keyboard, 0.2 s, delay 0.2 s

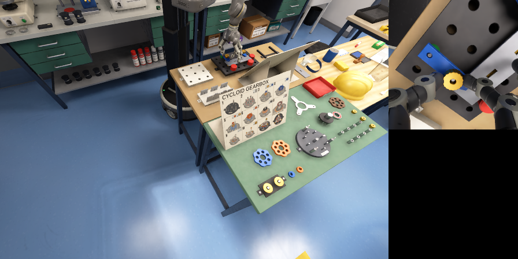R 266 684 1082, 0 100 0, 92 0 -39, 25, tips 0 -26 175, 30 94 176, 0 23 178, -30 96 175. Base. Camera 1588, 3 84 54, 100 -4 0

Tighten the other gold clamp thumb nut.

> e25 x15
